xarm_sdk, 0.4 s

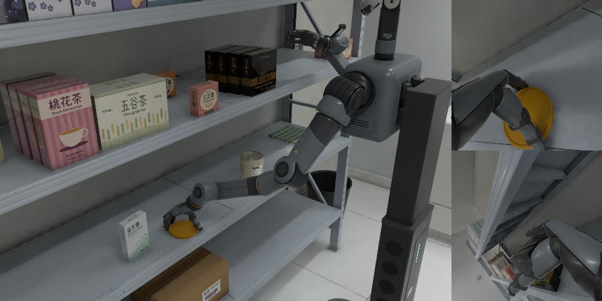R 455 -140 663, -14 99 -6, 94 15 31, 96, tips 17 -13 122, 29 106 124, 6 107 125, -18 107 121. L 587 461 12, 6 -4 -100, -92 -39 -4, 96, tips 17 27 113, 29 -101 125, 6 -109 123, -17 -100 121. Camera -484 1400 976, 61 -68 -41, -75 -66 -2
right.set_servo_cartesian([455.4, -140.0, 663.4, 101.0, -71.5, 177.5])
right.set_gripper_position(850)
right.move_thumb(16.8, -12.7, 121.9)
right.move_index(29.1, 105.9, 123.5)
right.move_middle(5.6, 107.0, 124.6)
right.move_ring(-18.0, 106.8, 121.1)
left.set_servo_cartesian([587.1, 460.6, 12.5, -178.0, -3.4, -67.1])
left.set_gripper_position(850)
left.move_thumb(16.7, 27.4, 113.3)
left.move_index(28.5, -101.1, 125.1)
left.move_middle(5.6, -109.5, 122.8)
left.move_ring(-17.3, -99.7, 121.3)

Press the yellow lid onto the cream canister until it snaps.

right.set_servo_cartesian([455.5, -139.6, 663.5, 101.1, -71.5, 177.4])
left.set_servo_cartesian([582.1, 459.6, 11.3, -178.3, -3.1, -67.1])
left.move_thumb(16.7, 26.8, 113.6)
left.move_index(28.3, -100.1, 125.5)
left.move_middle(5.6, -107.8, 123.1)
left.move_ring(-17.3, -100.0, 121.3)
